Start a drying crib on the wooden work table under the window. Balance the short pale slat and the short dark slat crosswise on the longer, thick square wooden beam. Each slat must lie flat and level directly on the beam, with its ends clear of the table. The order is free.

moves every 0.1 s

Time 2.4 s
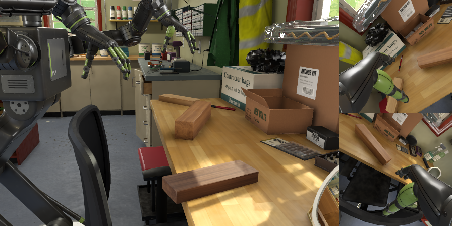C515 R453529453499600500600501501096t515488623i521606624m504606625r487607622l472604602e385485391 L507515545500600500400500499096t515512623i521394624m504394625r487393622l472396602e450501609

R499500501t500501500i500499500m500499500r500499500l500499500 L498500501
R499501493500501499500t500505501i500495501m500495500r500495500l500497502 L499500499
R500503485501503497500t500504501i500494501 L499500501
R500506476502506496500t500505501m500495500r500495500
R502508468502507495500t500506501i500497500m500500501l500497501
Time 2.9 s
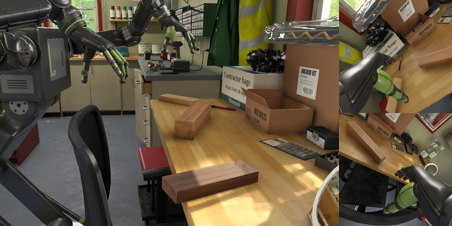C515 R454531444504600502600496495092t515493624i521599625m504601625r488601622l472601604e384500386 L507515545500600500400500500096t515512623i521394624m504394625r487393622l472396602e450501608

R504510464503508495500t500511502i500496501m500499500e507598498
R508513458503510495500t499500500i500501500m500498500e503589509
R511514452503513495500t500497500i500501500e494573514
R515515451504515496500t500495499
R520515452504516497500
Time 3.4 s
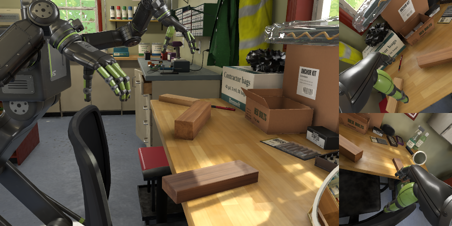C515 R461538420514599508595489473089t515495625i521599626m504599625r488600622l472599604e384541390 L508515545500600500400500500096t515512623i521394624m504394625r487393622l472396602e450501609

R527515457503516498500 L498499501
R533515463502517499500
R537513472501516501500e510480493
R538511479501515502500e516469491
R534509484501514502500e519469493
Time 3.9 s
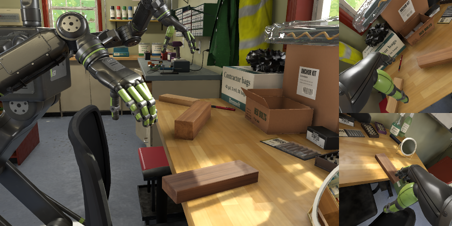C515 R478545405515599509585492449089t515495624i521599625m504599625r488600622l472599604e387536388 L507515545500600500400500500096t515512623i521394624m504394625r487393622l472396602e450501609

R528507488500512502500e526486500
R526506491500511502500e532506507
R527506493500510502500e538517513
R535509492500512503500
R544513491500515504500
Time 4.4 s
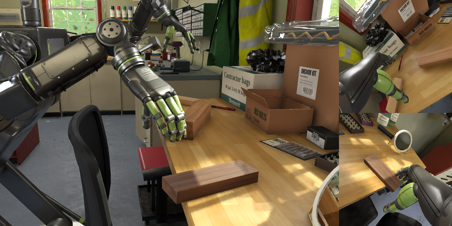C515 R498551398510599507571498430089t515495624i521599625m504599625r488600622l472599604e406537393 L507515545500600500400500500096t515512623i521394624m504394625r487393622l472396602e450501609

R549516490499517505500e556504528
R547518488499517504500e549491525
R539517484499516502500e537485520
R530516482499514500500e529485517
R518513485499510499500e520493514
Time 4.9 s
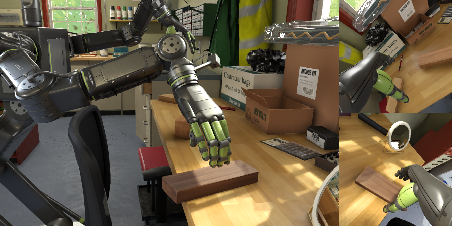C515 R520560391505600504549501413089t515495624i521599625m504599625r488600622l472599604e429533405 L508515545500600500400500500096t515512623i521394624m504394625r487393622l472396602e450501609

R509511490499506499500e512496509
R503507495
R500501498500501499500
hold
hold
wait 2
